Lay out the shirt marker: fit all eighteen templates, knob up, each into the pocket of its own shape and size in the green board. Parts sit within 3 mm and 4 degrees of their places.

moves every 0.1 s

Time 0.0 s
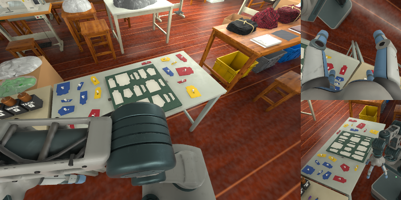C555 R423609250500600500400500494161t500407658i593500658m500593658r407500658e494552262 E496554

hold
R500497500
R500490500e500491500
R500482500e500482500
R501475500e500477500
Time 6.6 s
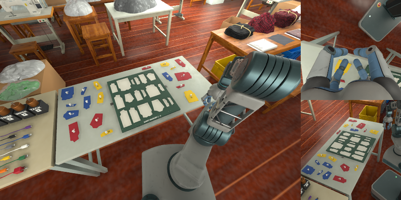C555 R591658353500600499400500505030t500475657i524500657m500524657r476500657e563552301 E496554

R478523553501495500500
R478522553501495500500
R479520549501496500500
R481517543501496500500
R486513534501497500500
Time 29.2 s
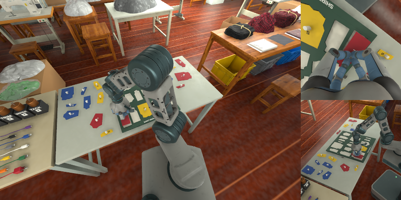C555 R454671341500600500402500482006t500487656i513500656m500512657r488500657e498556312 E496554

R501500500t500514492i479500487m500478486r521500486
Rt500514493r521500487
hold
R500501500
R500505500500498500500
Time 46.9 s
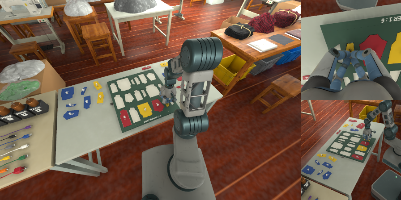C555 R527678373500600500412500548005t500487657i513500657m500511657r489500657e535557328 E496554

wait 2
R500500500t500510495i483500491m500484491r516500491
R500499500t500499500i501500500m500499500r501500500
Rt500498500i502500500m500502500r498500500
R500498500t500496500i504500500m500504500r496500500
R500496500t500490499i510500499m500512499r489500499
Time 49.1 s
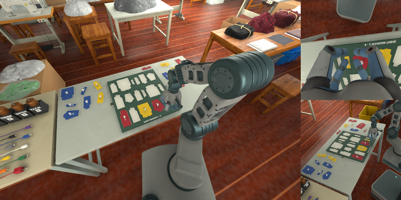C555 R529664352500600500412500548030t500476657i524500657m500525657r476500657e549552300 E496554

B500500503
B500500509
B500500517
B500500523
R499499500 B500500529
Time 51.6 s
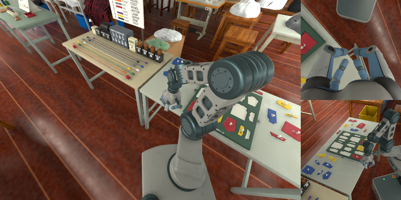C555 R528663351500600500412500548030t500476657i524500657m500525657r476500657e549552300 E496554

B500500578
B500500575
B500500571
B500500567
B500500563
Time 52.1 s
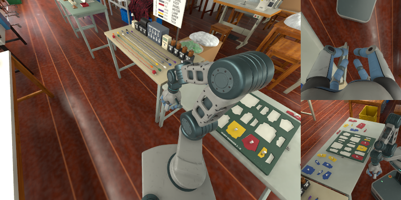C555 R528663351500600500412500548030t500476657i524500657m500525657r476500657e549552300 E496554

B500500559
R501500500 B500500554
B500500549
B500500543
B500500537
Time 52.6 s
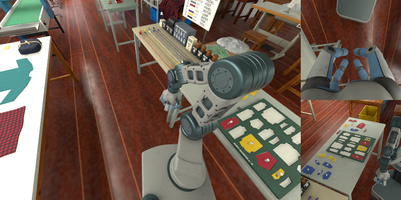C555 R529663351500600500412500548030t500476657i524500657m500525657r476500657e549552300 E496554

B500500531
B500500525
B500500519
R501500501 B500500512
B500500505
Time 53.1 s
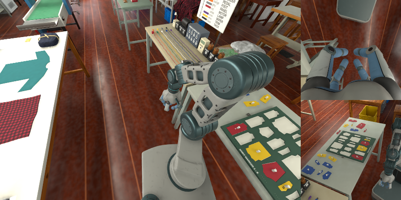C555 R529663352500600500412500548030t500476657i524500657m500525657r476500657e549552300 E496554

R501500500 B502500497
B508500487
B516500475
B524499463
R501501501500501500500 B531499453
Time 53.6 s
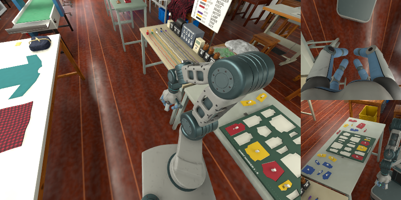C555 R529663352500600500412500548030t500476657i524500657m500525657r476500657e549552300 E496554

B537498445
R501500501 B542498438
B546497431
B549497427
B551496424
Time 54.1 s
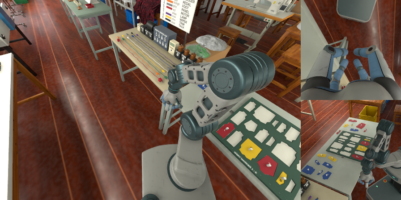C555 R529663352500600500413500549030t500476657i524500657m500525657r476500657e549552300 E496554

B552496424
B552496425
B551496428
B548497431
B543497437
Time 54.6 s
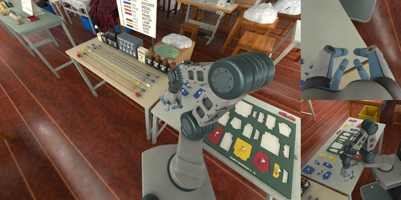C555 R529663352500600500413500549030t500476657i524500657m500525657r476500657e549552299 E496554

B538498443
B533498452
B527499462
B520499472
B512499483
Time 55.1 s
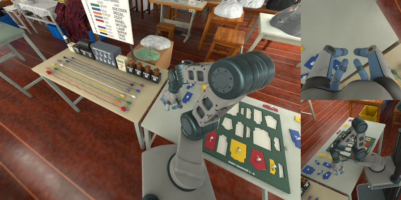C555 R529664352500600500413500549030t500476657i524500657m500525657r476500657e549552299 E496554

R499500499
hold
R499499499
hold
hold
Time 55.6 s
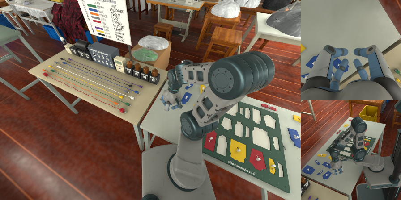C555 R529663352500600500413500549030t500476657i524500657m500525657r476500657e549552299 E496554

hold
B500500500 E497500
E480500
E450500
E416500
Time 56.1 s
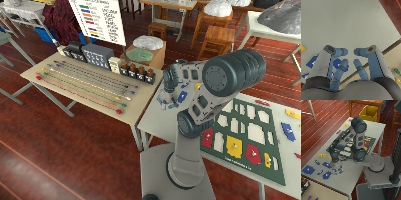C555 R519663354500600500409500542030t500476657i524500657m500525657r476500657e543552303 E492554

E390501
E378501
E384501
E406500
E441500
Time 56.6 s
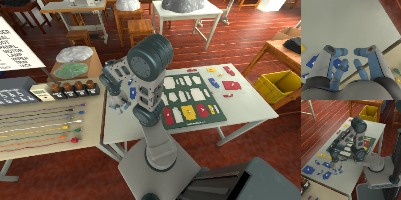C555 R446663345500600500401500484030t500476657i524500657m500525657r476500657e494552316 E458554

hold
hold
hold
hold
hold
hold
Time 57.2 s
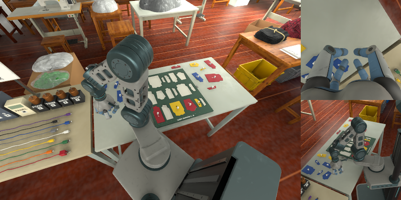C555 R435663339500600500403500474030t500476657i524500657m500525657r476500657e485552316 E452554

R496502505500498500500
R492504512500495500500e488500513
R486507521500492499500e480502520
R481509528500489500500e473504522
R474511536500486500500
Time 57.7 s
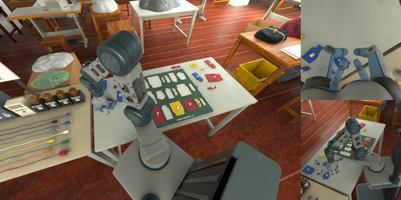C555 R428666349500600499408500461030t500476657i524500657m500525657r476500657e477553323 E452554

R471511540501485500500
R475510537501486501500
R480508530501489501500
R486505520501492501500
R491502512
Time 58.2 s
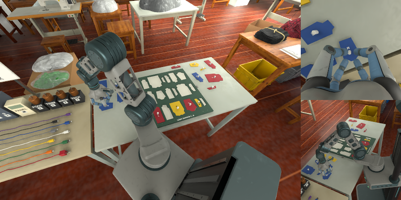C555 R417671364500600500418500443030t500476657i524500657m500525657r476500657e463558334 E452554

R496500506500498501500
R499500502500499500500
hold
hold
hold
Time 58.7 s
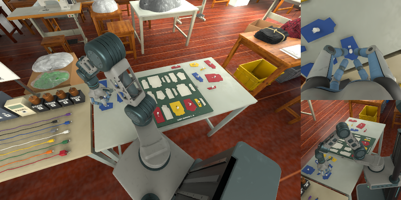C555 R417671365500600500418500442030t500476657i524500657m500525657r476500657e462559335 E452554

R501507500
R501515500t500504500i495500500m500495500r504500500
R500518500
R500516500t500504500m500495500r505500500
R500512500t500504500i495500500m500495500r505500500
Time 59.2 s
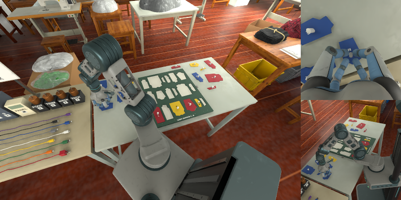C555 R417678365500600500418500442021t500480657i520500657m500520657r480500657e459561337 E452554

R500508500t500504500i495500500m500495500r505500500
R500504500t500504500i495500500m500495500r505500500
R500502500t500504500i495500500m500495500r505500500
Rt500504500i495500500m500495500r505500500
Rt500504500i495500500m500495500r505500500
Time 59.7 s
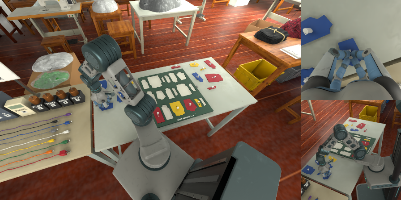C555 R417680365500600500418500442009t500486658i514500658m500514658r486500658e458562338 E452554

Rt500503498i494500497m500494497r505500497
Rt500510493i482500489m500482489r518500489
Rt500518488i472500480m500472480r528500480
Rt500520488i469500478m500469478r531500478
Rt500519489
R500496500
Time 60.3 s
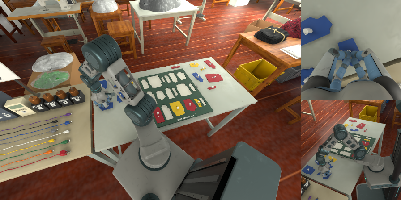C555 R417680365500600500418500442005t500487656i512500657m500512657r488500657e458562338 E452554

R500490500t500518489
R503485501500501500500
R509481504500502500500
R518481509500505500500
R527483515500508500500
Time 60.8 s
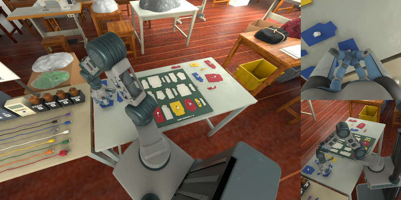C555 R420672367500600500416500445005t500487656i512500657m500512657r488500657e464559336 E452554

R538488521500510500500
R548492525500512500500
R554496528500514500500
R555498529500515500500
R555500529500515500500
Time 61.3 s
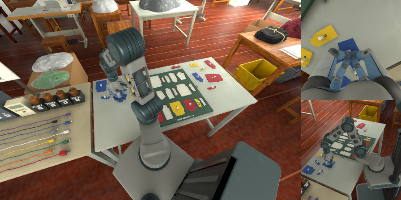C555 R445668380500600500406500465005t500487656i512500657m500512657r488500657e480556338 E452554

R555500529500515500500
R555500529500515499500
R555500529500515499500
R555500529500515500500
R555500529500515500500
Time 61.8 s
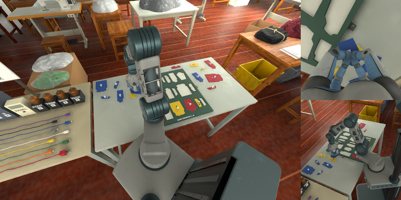C555 R474668395499600500400499492005t500487656i512500657m500512657r488500657e494556344 E452554

R555500529500515499500
R554499529500515499500
R555500529501515500500
R555500529501515500500
R555500529500515500500
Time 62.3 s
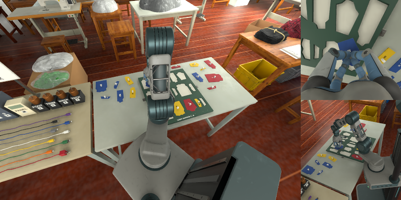C555 R502668410500600500402500519005t500487656i512500657m500512657r488500657e507560352 E452554

R554500529500515500500
R555500529501515499500
R555500529501515499500
R554500528501515500500
R555500529500515500500
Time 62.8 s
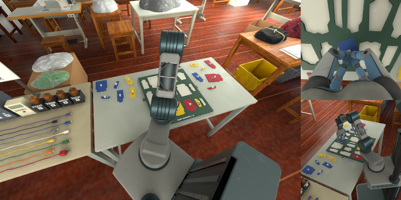C555 R531668425500600500411500545005t500487656i512500657m500512657r488500657e521568363 E452554

R555499529500515500500t500517490i470500478m500470478
R555500529501515499500
R551501527501513499500
R545502524501512499500
R535503520501510500500
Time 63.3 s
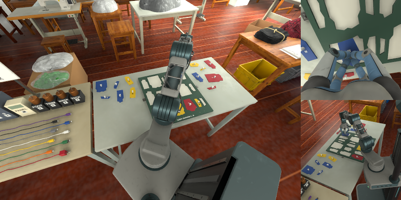C555 R558669439500600499425500566005t500487656i512500657m500512657r488500657e535585373 E452554

R527504515501507500500
R518504510501505499500
R510504506
R504502504501501500500
R502501502
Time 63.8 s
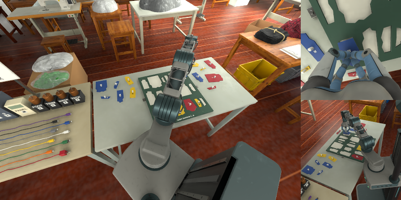C555 R567671443500600500430500572005t500487656i512500657m500512657r488500657e540597377 E452554

hold
hold
hold
R500505501
R499510502500501499500
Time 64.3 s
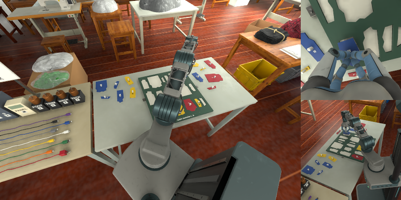C555 R567672444500600500431500572005t500487656i512500657m500512657r488500657e541598377 E452554

R499512502
R499510501
R500508500
R500507500
R499506500
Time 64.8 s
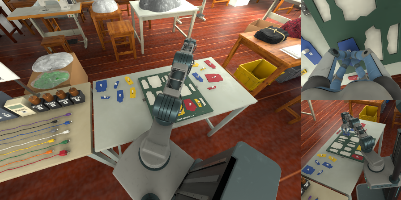C555 R567677444501600500431500573005t500487656i512500657m500512657r488500657e540600378 E452554

R499504500
R499503500
hold
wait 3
Rt500509495i483500490m500484490r516500490
R500499500t500499500i499500500m500499500r499500500
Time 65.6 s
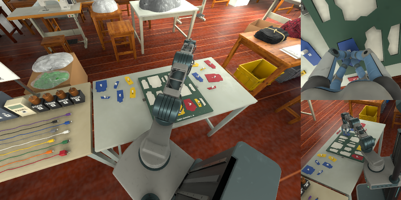C555 R567678444500600500431500573006t500487656i512500657m500512657r488500657e540600378 E452554

R500498500t500498500i502500500m500502500r498500500
R500497500t500496500i504500500m500504500r496500500
R500493500t500491500i511500499m500511499r490500499
R499487500t500490501i511500500m500511500r490500500
R494484497t500494501i508500500m500508500r493500500
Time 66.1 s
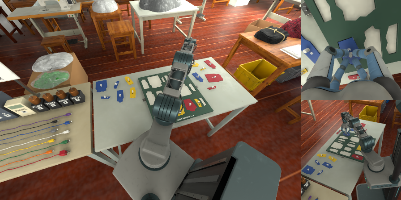C555 R567675444501600500431500573025t500478657i522500657m500521657r478500657e540599378 E452554

R488485494500499501500
R477487490
R468490485500499500500
R457492480499498500500e476460484
R449495477499497500500e474463482
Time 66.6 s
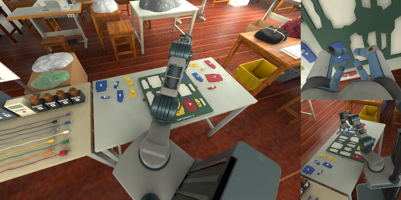C555 R553669438500600501430500571030t500476657i525500657m500525657r475500657e532582372 E452554

R447497475499497500500
R445499475499497500500i499500500
R444500475500497500500
R445500475499497500500
R445500475499497501500
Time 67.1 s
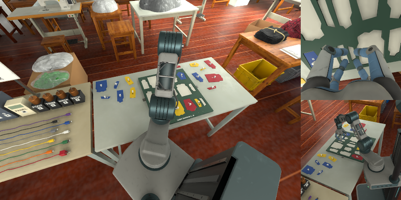C555 R525668426501600501426500567030t500476657i524500657m500525657r475500657e516567363 E452554

R445500476
R445500475499498500500
R445500475499497500500
R445500475499497500500
R446500476500497501500
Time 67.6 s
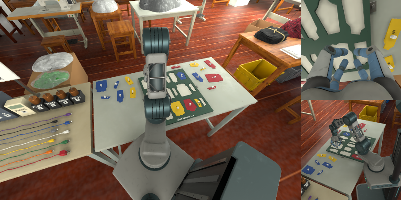C555 R496668413501600500423500564030t500476657i524500657m500525657r475500657e501561354 E452554

R445500476500497501500
R446500476500497500500
R452501478499497500500
R460502482
R470503487
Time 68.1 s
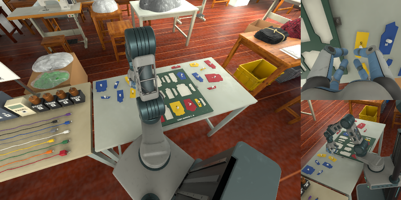C555 R470669401500600500420500560030t500476657i524500657m500525657r475500657e488558348 E452554

R477504490500499500500
R486504493
R493504496
R497503499
R499501500
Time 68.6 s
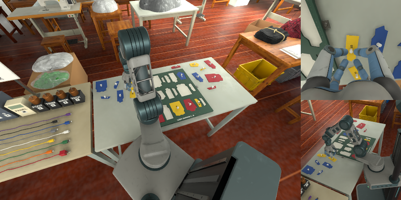C555 R463671398501600500420500559030t500476657i524500657m500525657r475500657e484559347 E452554

hold
hold
hold
R500508500
R500515500t500504500i496500500m500496500r504500500
R500518499
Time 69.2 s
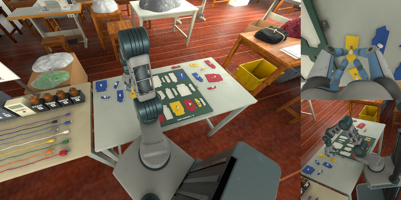C555 R463674398500600500420500559029t500477657i523500657m500524657r476500657e483560349 E452554

R500515500t500504500i496500500m500496500
R500512500t500504500i496500500m500496500r504500500
R500508500t500504500i496500500m500496500r504500500
R500504500t500505500i496500500m500496500r504500500
Rt500505500i496500500m500496500r504500500
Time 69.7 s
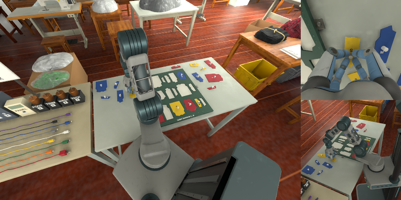C555 R463680398500600500420500559016t500483657i517500657m500518657r482500657e482562352 E452554

Rt500505500i496500500m500496500r504500500
Rt500505500i496500500m500495500r504500500
Rt500500499i495500500m500500501r504500500
R500501500t500501500i499500500m500499500r501500500
R500501500t500509496i488500494m500487493r511500494
Rt500517491i477500485m500475485r523500486
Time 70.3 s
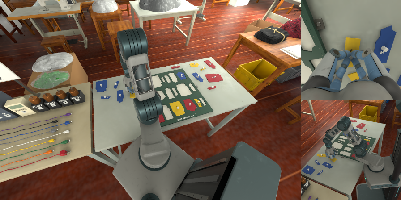C555 R463680398500600500420500559008t500488658i513500658m500515658r486500657e482562353 E452554

Rt500521486i469500477m500468477r530500478
R500497500i470500478r529500479
R500490500i471500479
R503484502500499500500t500519488m500469478
R507481506500497500500
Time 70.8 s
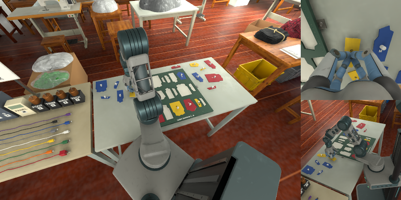C555 R464676398500600500419500559005t500490656i512500657m500514657r488500656e483560351 E452554

R515481513500495500500
R522484520500494500500
R530489527500492500500
R536494532499489500500
R536499532499489500500
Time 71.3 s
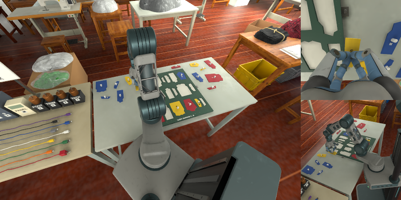C555 R476669410500600500412500548005t500490656i512500657m500514657r488500656e491561354 E452554

R531503527500491500500
R523504520501494500500
R515504513501496500500
R508503507
hold
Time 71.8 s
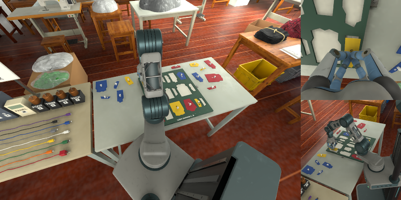C555 R487671419500600500408500538005t500490656i512500657m500514657r488500656e497565360 E452554

hold
hold
hold
R500506500
R501511499
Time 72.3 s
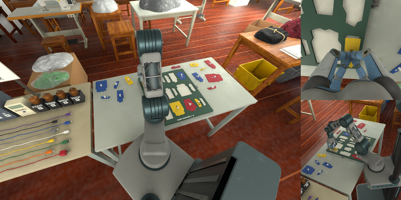C555 R487672419500600500408500538005t500490656i512500657m500514657r488500656e497565361 E452554

R501512499
R500510500t500518489i471501479r529501480
R500508500
R500507500
R500506500
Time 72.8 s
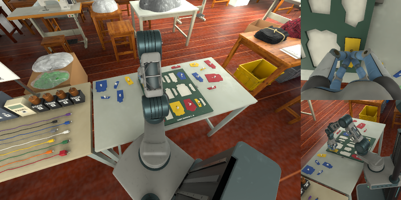C555 R487677419500600500408500538005t500490656i512500657m500514657r488500656e496567363 E452554

R500505500
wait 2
Rt500514492i477501485m500475484r522501486
R500500500t500505498i492500496m500491496r508500496
R500499500t500499500i501500500m500501500r499500500
R500498500t500497500i503500500m500503500r497500500
